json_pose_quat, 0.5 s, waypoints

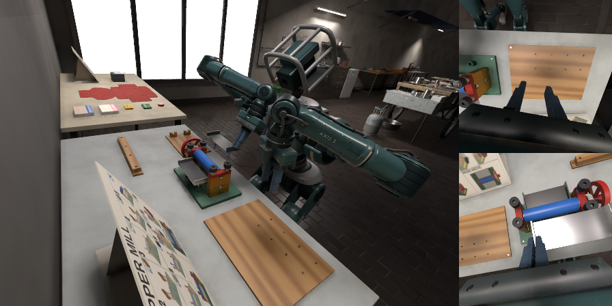R 336 38 170, 50 0 -87, 0 -100 0, 3. L 387 265 173, -1 1 -100, 20 98 0, 38. Base. Camera 790 593 522, -53 -70 -48, -82 56 11
{"right": {"position": [0.336, 0.038, 0.170], "rotation": [0.000, -0.966, 0.002, -0.258], "gripper": 0.003}, "left": {"position": [0.387, 0.265, 0.173], "rotation": [0.005, -0.103, -0.995, -0.002], "gripper": 0.038}, "base": [0.000, 0.000, 0.000]}

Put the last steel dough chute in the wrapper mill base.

{"right": {"position": [0.331, 0.060, 0.108], "rotation": [0.000, -0.967, 0.002, -0.253], "gripper": 0.000}, "left": {"position": [0.388, 0.265, 0.174]}}
